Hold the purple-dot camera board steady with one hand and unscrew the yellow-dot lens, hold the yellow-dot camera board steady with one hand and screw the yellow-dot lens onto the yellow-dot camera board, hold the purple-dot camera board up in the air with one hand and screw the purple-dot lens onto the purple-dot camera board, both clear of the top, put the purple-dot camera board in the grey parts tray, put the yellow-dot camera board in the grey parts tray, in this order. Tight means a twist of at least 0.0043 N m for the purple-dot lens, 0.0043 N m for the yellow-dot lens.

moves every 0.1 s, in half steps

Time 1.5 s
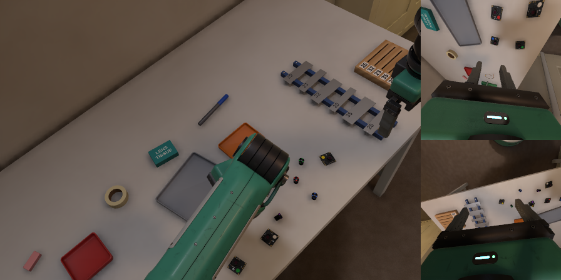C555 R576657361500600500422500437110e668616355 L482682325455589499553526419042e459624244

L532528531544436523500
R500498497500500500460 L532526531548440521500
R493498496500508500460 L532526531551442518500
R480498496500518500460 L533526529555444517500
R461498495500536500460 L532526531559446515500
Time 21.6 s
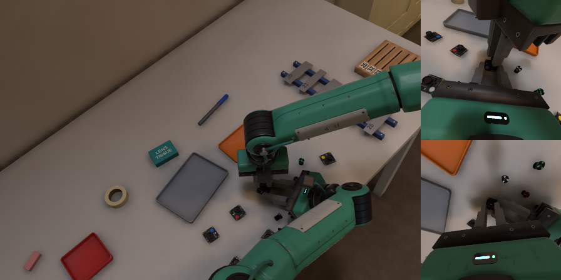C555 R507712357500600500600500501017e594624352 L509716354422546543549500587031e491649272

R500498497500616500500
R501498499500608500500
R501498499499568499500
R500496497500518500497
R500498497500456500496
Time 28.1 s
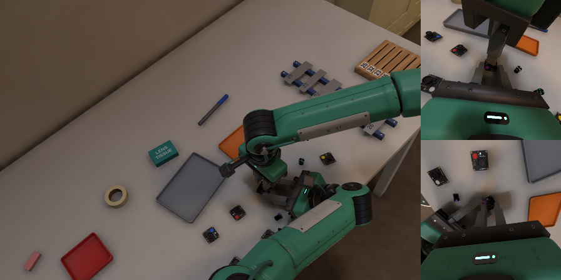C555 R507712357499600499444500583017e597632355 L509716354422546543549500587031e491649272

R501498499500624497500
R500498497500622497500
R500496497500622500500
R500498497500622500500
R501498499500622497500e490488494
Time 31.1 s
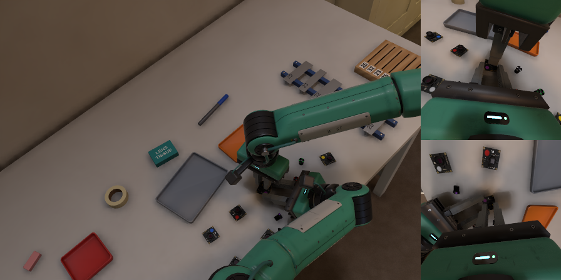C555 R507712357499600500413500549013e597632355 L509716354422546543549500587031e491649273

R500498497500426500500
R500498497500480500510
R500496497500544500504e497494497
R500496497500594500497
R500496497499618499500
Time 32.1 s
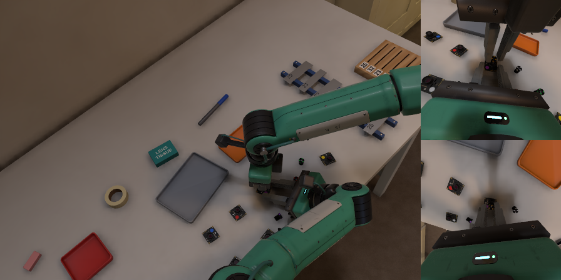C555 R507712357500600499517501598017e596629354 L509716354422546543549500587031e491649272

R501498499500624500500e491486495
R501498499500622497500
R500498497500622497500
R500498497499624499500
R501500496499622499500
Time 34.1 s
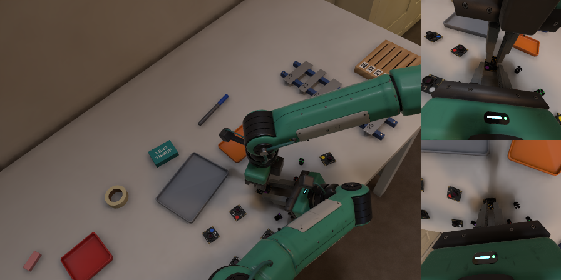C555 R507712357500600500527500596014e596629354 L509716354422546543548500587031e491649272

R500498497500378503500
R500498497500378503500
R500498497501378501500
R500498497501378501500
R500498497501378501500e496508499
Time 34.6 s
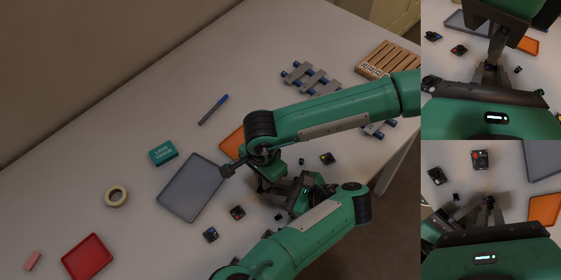C555 R507712357500600500426500567014e597632355 L509716354422546543549500587031e491649272

R500498497500384503500
R500498497500426503500
R500498497500472500500
hold
hold
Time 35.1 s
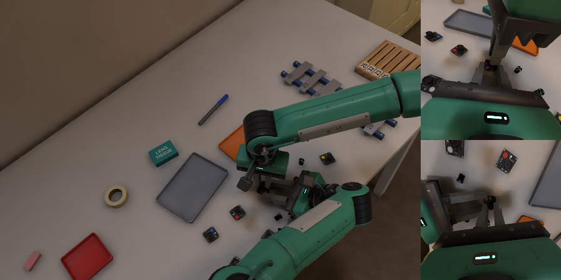C555 R507712357500600500404500529014e597633355 L509716354422546543549500587031e491649272

R500498497500550500504
R500496497500600500500
R500496497499620499500
R500496497499622499500
R501498499499624499500e493490496
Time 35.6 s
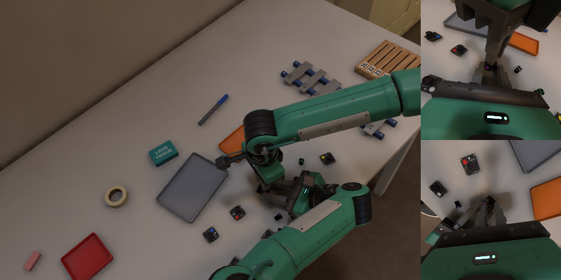C555 R507712357499600499463500593018e597632355 L509716354422546543549500587031e491649272

R501498499500622497500
R500498497500622497500
R500498497499622499500
R500498497500624500500
R501498499500622497500e493486493
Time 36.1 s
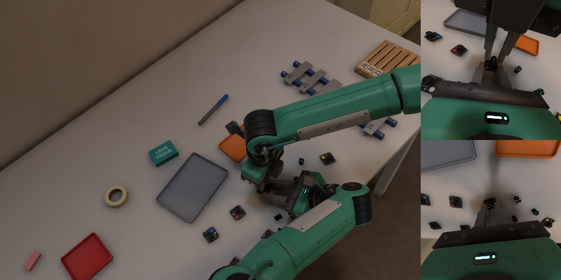C555 R507712357499600500567501574018e596628354 L509716354422546543549500587031e491649272

R500498497500622497500
R500498497500622497500
R500500497499622499500
R500500497499624499500e488486492
R501498499500622497500
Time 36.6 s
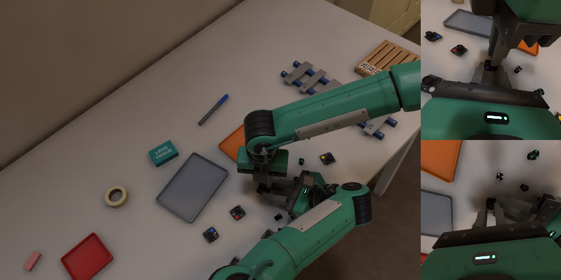C555 R507712357499600499596500473018e594624352 L509716354422546543549500587031e491649272

R500498497500614497500
R500500497500574500500
R501498499500520500497
R501496499500456500496
R501498499501406501500
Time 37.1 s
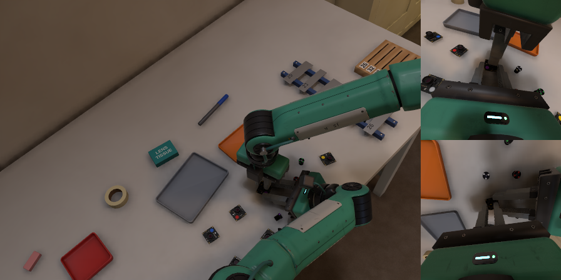C555 R507712357500600499584500445014e593622352 L509716354422546543549500587031e491649272

R500498497501382501497
R500498497501378501500
R500498497501376501496e500520503
R500498497500378503509
R500498497500378503500
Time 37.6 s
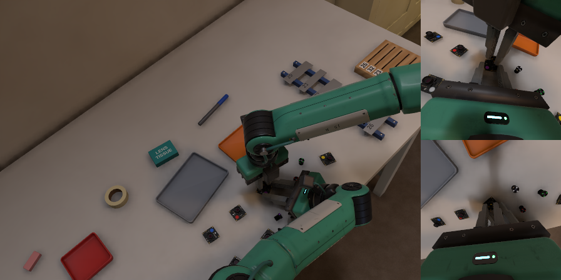C555 R507712357500600500587500549013e595627353 L509716354422546543549500587031e491649272

R500498497500378503500
R500498497501378501500e497514500
R500498497501378501500
R500498497500378503500
R500498497500376503500
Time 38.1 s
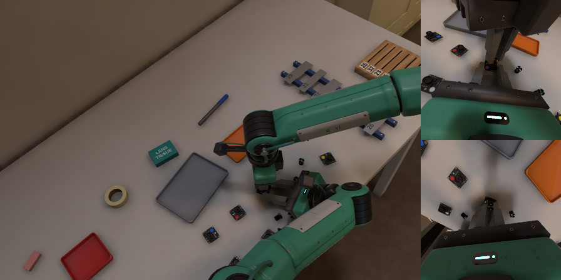C555 R507712357500600499483500599013e596630354 L509716354422546543549500587031e491649272

R500498497500376503500
R500498497501378501500e496508499
R500498497501378501500
R500498497501384501500
R500498497500428500500
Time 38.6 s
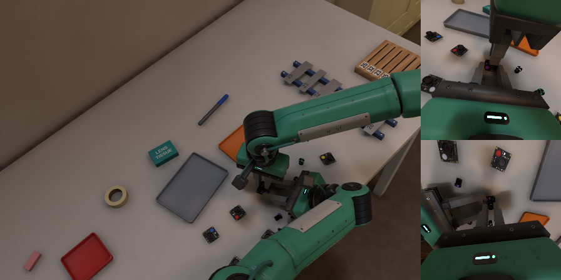C555 R507712357500600500406500534013e597633355 L509716354422546543549500587031e491649272

R500498497500480500510
R500496497500544500505
R500496497500594500500
R499496499499618499500
R500496497499624499500e493492496
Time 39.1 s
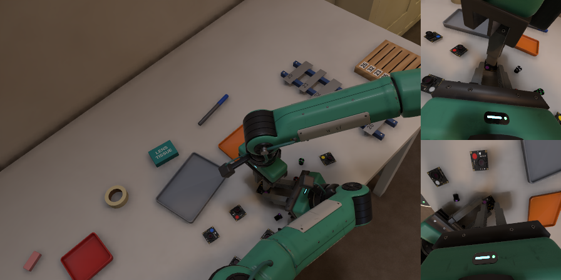C555 R507712357500600499443500582018e597632355 L509716354422546543549500587031e491649272

R501496499499622499500
R500498497499622499500
R500498497500622497500e490488494
R500498497500624497500
R501498499501622499500
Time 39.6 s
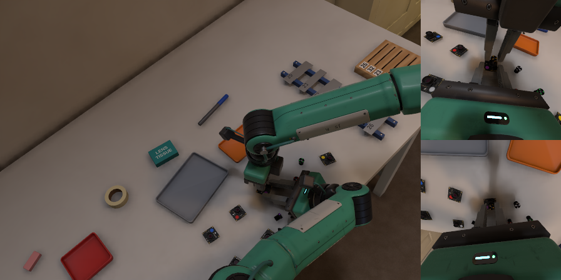C555 R507712357500600499549501587018e596628354 L509716354422546543549500587031e491649273

R501500499499622499500
R500498497499622499500
R500498497500622497500e488488492
R500498497500622497500
R500498497499624499500
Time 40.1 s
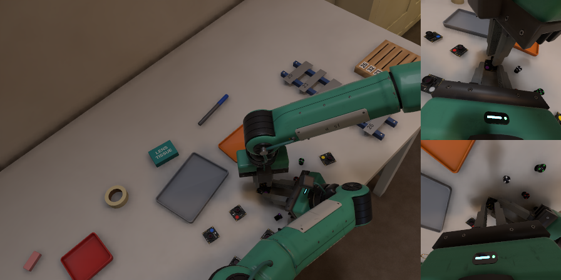C555 R507712357499600499600501495018e595625353 L509716354422546543549500587031e491649272

R501498499499624499500
R503498497500614497500e487484491
R500500497501574499500
R500498497500520500497
R500498497500454500496
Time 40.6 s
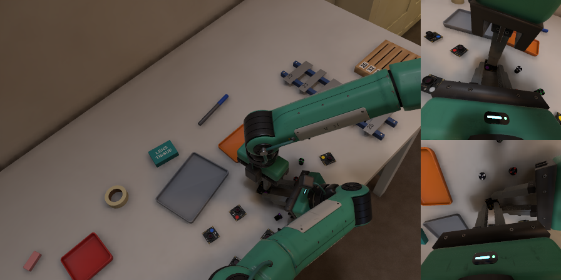C555 R507712357499600499579500438014e593621351 L509716354422546543549500587031e491649272

R501498499501406501500
R501498499501382501497
R501498499501376501500
R500498497501376501500e500518503
R500498497501378501500
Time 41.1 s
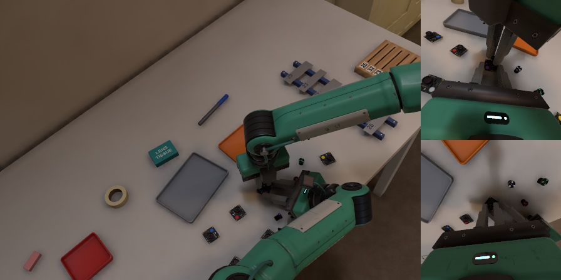C555 R507712357500600500592500539013e595626353 L509716354422546543549500587031e491649272

R500498497501378501500
R500498497500376503496
R500498497500376503509
R500498497500378503500e499516501
R500498497501376501500
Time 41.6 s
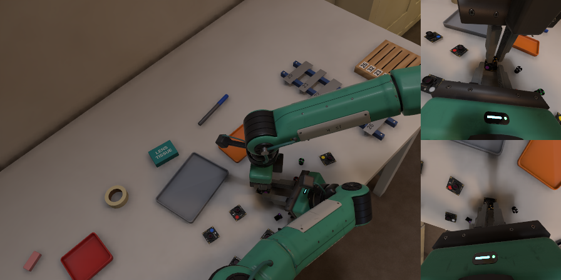C555 R507712357499600500506500600013e596630354 L509716354422546543549500587031e491649272

R500498497501376501500
R499498499501376501500
R499498499500378503500
R500498497500378503500e497510500
R500498497501386501500
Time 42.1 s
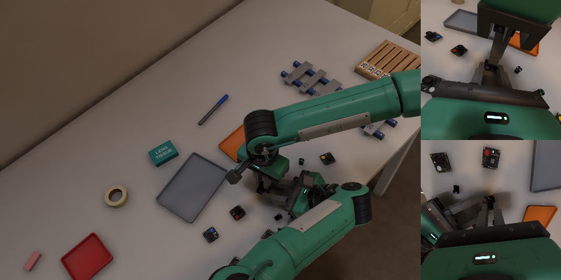C555 R507712357499600500419500558013e597633355 L509716354422546543549500587031e491649272

R500498497501426501500
hold
hold
R500498497500500500500
hold
R500498497500508500510
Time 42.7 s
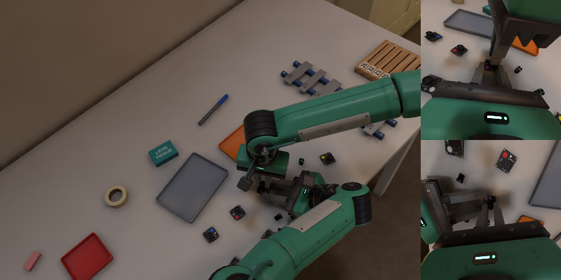C555 R507712357499600500404499529014e598633355 L509716354422546543549500587031e491649272

R500496497500550500504
R500496497499594499500
R500496497499618499500
R500496497500622497500
R500498497500624497500e494488495
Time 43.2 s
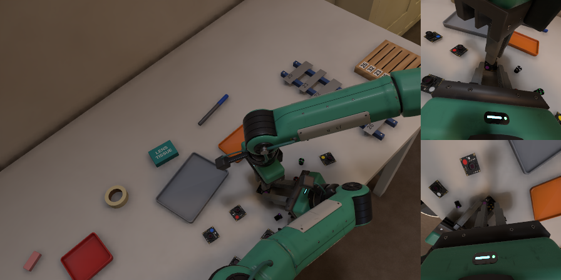C555 R507711357500600500463500593017e597632355 L509716354422546543549500587031e491649272

R501498499499622499500
R501498499499622499500
R500498497500624497500
R500498497500624497500e493486493
R500498497501624499500
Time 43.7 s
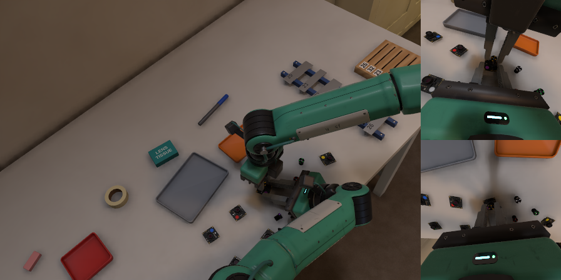C555 R507712357500600499567501574017e596628354 L509716354422546543549500587031e491649273

R501498499500622500500
R500498497499622499500
R501500499499624499500
R500500497500624497500e487486491
R501500496500622497500
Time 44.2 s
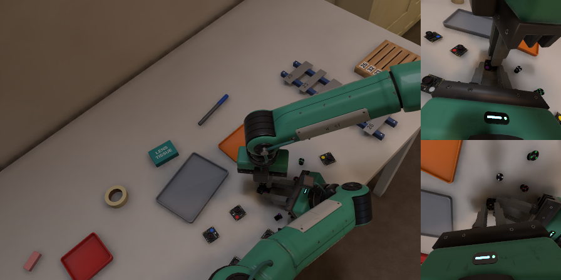C555 R507712357499600500596500473017e595624353 L509716354422546543549500587031e491649272

R500498497499614499500
R500500497499574499500
R501498499500520500497
R501498499501454501496
R501496499501406501500
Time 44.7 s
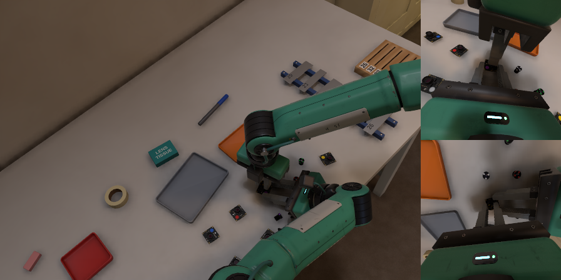C555 R507712357499600500589501454014e594622352 L509716354422546543549500587031e491649272

R501498499501382501500e502520504
R500498497501378501500
R500496497501376501500
R500496497501378501500
R500498497501378501500
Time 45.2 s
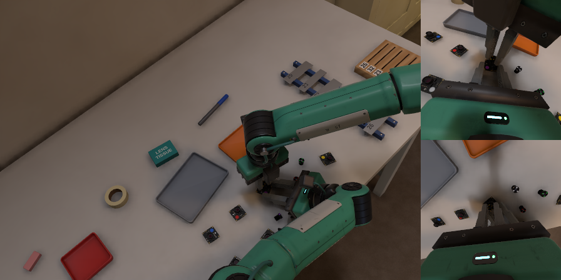C555 R507712357500600500587501549014e596627353 L509716354422546543549500587031e491649272

R500498497501378501500e499518501
R500498497500376503500
R500498497500376503497
R500498497501378501509e497514500
R500496497501378501500
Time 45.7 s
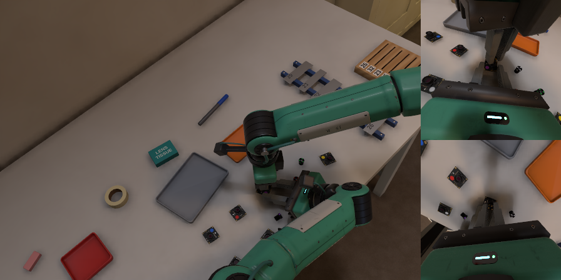C555 R507712357500600500483500599014e597631354 L509716354422546543549500587031e491649272

R500496497501376501500
R500498497500378503500
R500498497500378503500e497510500
R500498497501384501500
R500496497501426501500
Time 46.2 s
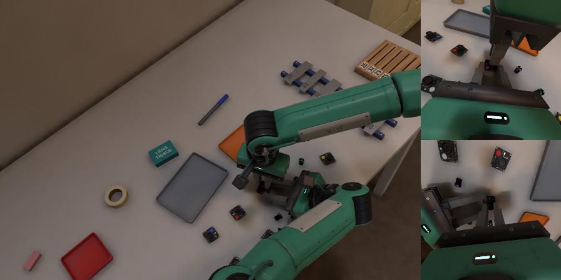C555 R507712357499600500406499534014e597633355 L509716354422546543549500587031e491649273

R500498497500480500510
R500496497499546499504
R500496497499594499500
R500496497499618499500
R500496497499622499500
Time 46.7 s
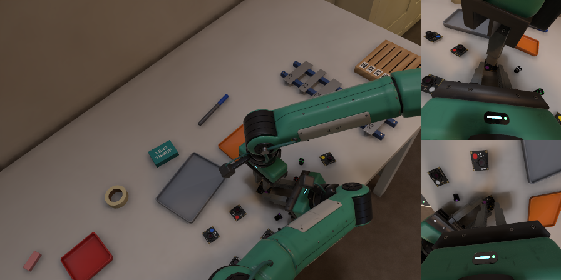C555 R507712357499600499443500582018e597632355 L509716354422546543549500587031e491649273

R501498499500622497500
R501498499500624497500e491490495
R500498497500624497500
R500498497500622500500
R500498497500622500500e488488495
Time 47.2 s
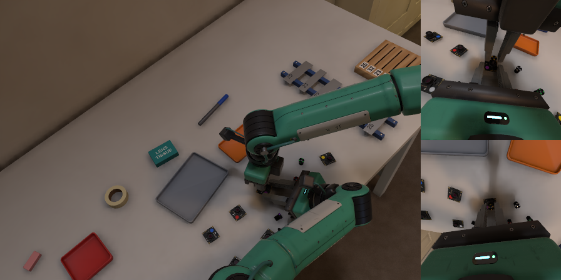C555 R507712357499600500549501587018e596629354 L509716354422546543549500587031e491649272

R501498499499622499500
R500498497499624499500
R500498497500624497500
R500498497500622497500
R500500497499622499500e488486492
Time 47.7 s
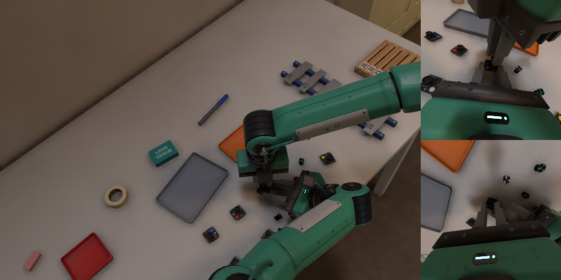C555 R507712357499600500600501495018e595625353 L509716354422546543549500587031e491649272

R501500499499622499500
R501498499500616497500
R500498497500574497500
R500498497500520500497
R501498499501454501496
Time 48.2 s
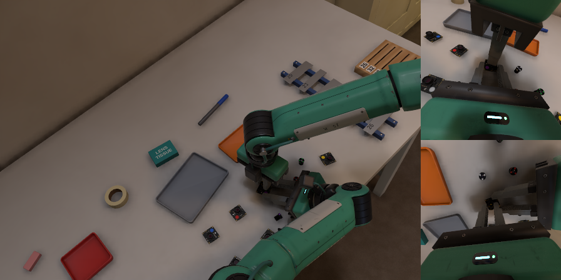C555 R507712357499600500579500438014e593622352 L509716354422546543549500587031e491649272

R501498499501406501500
R501498499501382501497
R500498497501378501500
R500498497501376501496e500518503
R500498497501376501509
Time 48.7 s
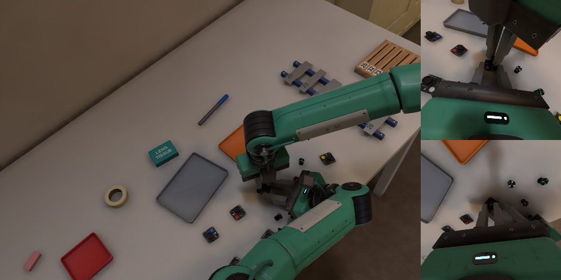C555 R507712357500600500592500540013e595626353 L509716354422546543549500587031e491649272

R500498497500376503500
R500498497500378503500
R500498497500378503500
R500498497501376501500e497514500
R500498497501378501500
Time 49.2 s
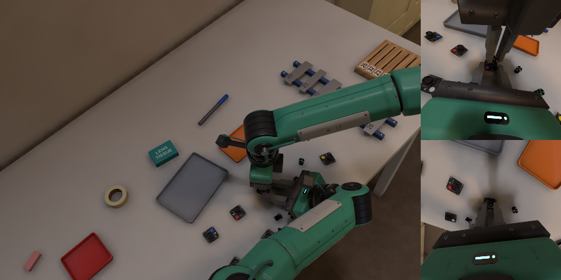C555 R507712357500600500505500600013e597630354 L509716354422546543549500587031e491649272

R500498497501376501500
R500498497500378503500
R500498497500378503500
R500496497501378501500e496510499
R500496497501384501500
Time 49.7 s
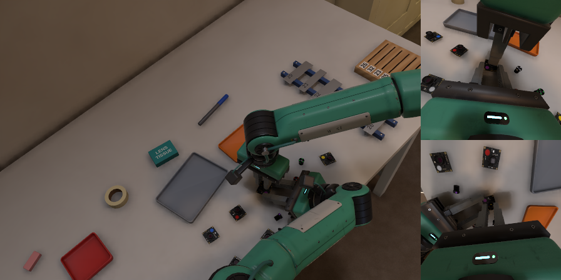C555 R507712357499600500419500558013e597633355 L509716354422546543549500587031e491649273

R498498496501428501500
R500498497500472500500
hold
hold
R500496497500550500510
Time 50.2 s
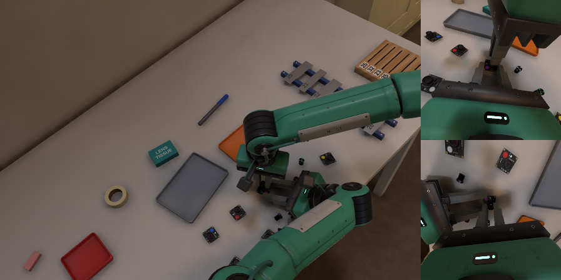C555 R507712357500600500404500529013e598634355 L509716354422546543549500587031e491649272

R500496497500600500504
R500496497499622499497e493490496
R500496497499622499500
R499496499499624499500
R500500497500622497497
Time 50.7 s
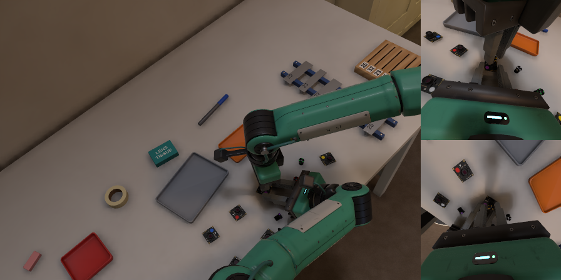C555 R507712357499600499485501599018e597631354 L509716354422546543549500587031e491649272

R501498499500622497500
R500496497500622500500e493490496
R501498499500622500500
R500498497499622499500
R500500497499622499500e487490494
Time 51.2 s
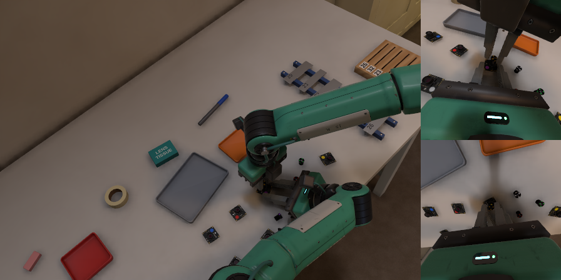C555 R507712357499600499581501558017e596628354 L509716354422546543549500587031e491649272

R500498497500624497500
R501498499500624497500
R501498499499622499500
R501500499499622499500
R501498496499614499500e487482491
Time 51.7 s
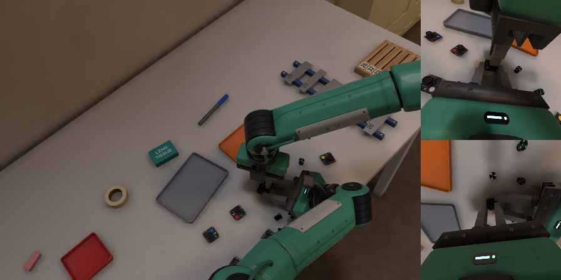C555 R507712357499600499588500452017e595624352 L509716354422546543549500587031e491649272

R500498497500574497500
R500498497501520499497
R500498497501456501496
R500498497500406503500
R501498499501382501500
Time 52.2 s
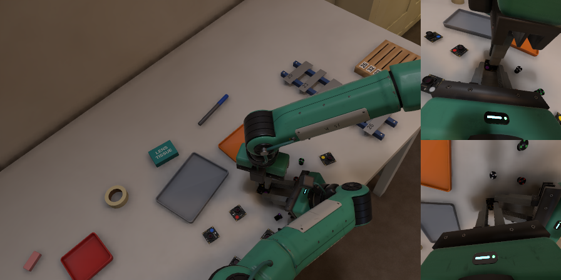C555 R507712357499600500593501463014e594623352 L509716354422546543549500587031e491649272

R501498499501378501500
R500498497501376501500
R500498497501376501500
R500496497501376501500
R500496497501378501500e499516501
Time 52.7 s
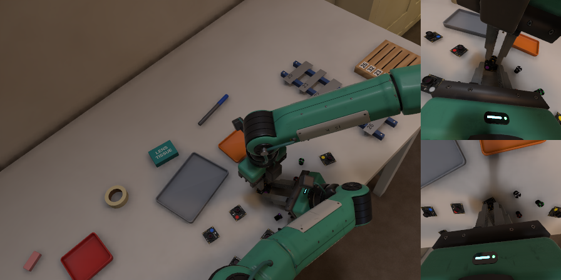C555 R507712357500600500566500575014e596628354 L509716354422546543549500587031e491649272

R500498497500378503500
R500498497500378503500
R500498497501376501500e497514500
R500498497501378501500
R500496497501378501500
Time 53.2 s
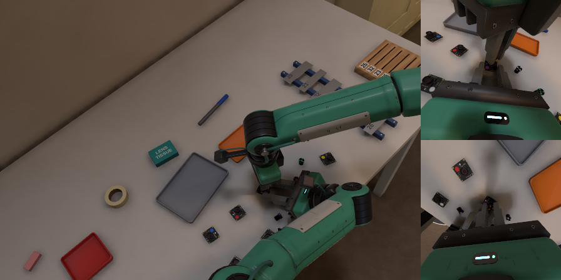C555 R507712357500600500462500593014e597631354 L509716354422546543549500587031e491649272

R500496497500376503500
R500498497501378501500
R500498497501386501500e496508499
R500498497500426500500
R500498497500478500504
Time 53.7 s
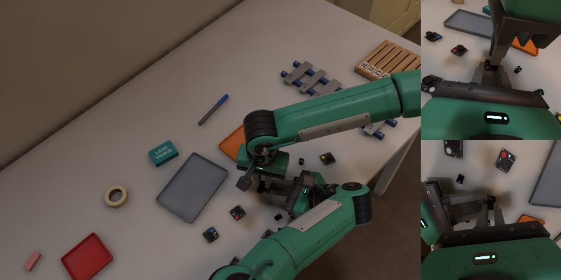C555 R507712357500600500405500530014e598633355 L509716354422546543549500587031e492649273

R500498497500544500500
R500496497499594499500
R500496497499618499500
R500496497499624499500
R500496497500624497500e494488495
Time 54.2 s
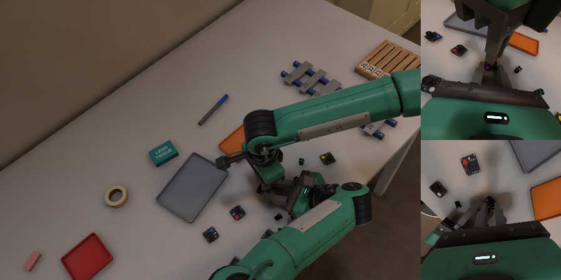C555 R507712357499600499463500593018e597632355 L509716354422546543549500587031e492649273

R501496499500622497500
R500498497500622497500
R500498497500622500500
R500498497500624500500
R501498499499624499500e490484494
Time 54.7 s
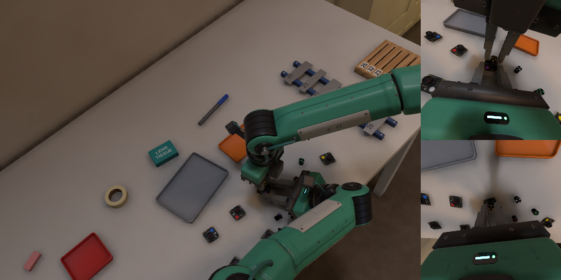C555 R507712357499600499567501574018e596629354 L509716354422546543549500587031e491649272

R500498497499624499500
R500498497500622497500
R501500499500622497500
R501500499499622499500
R501500499499624499500
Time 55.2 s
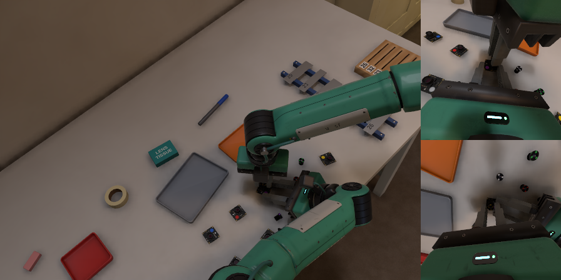C555 R507712357499600499596501473018e595624353 L509716354422546543549500587031e491649272

R500498497500614497500
R500498497500572497500
R500498497500520500497
R501498499501456501496
R501498499501406501500
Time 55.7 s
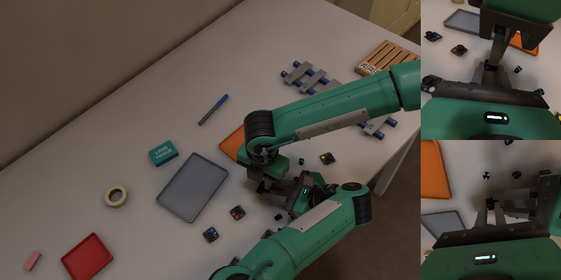C555 R507712357499600500584500446018e594623352 L509716354422546543549500587031e491649272

R500498497501382501500
R500498497501378501500e500518503
R500496497501376501497
R500498497501376501500
R500498497500378503500
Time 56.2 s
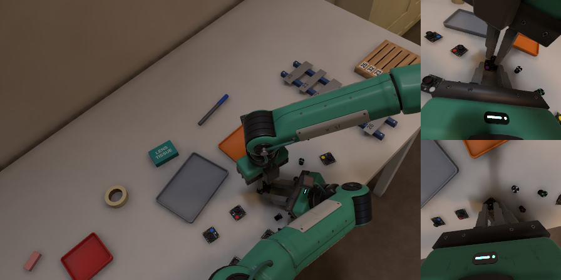C555 R507712357500600500587500550013e596627353 L509716354422546543549500587031e491649272

R500498497500378503496
R500498497501378501509e497512500
R500496497501378501500
R500496497501378501500
R500498497500376503500
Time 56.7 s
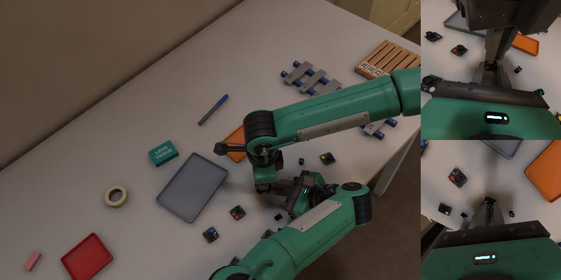C555 R507712357500600500494500600013e597630354 L509716354422546543549500587031e492649273

R500498497500378503500
R500498497501378501500
R500496497501376501500e496510499
R500496497501386501500
R500496497501428501500
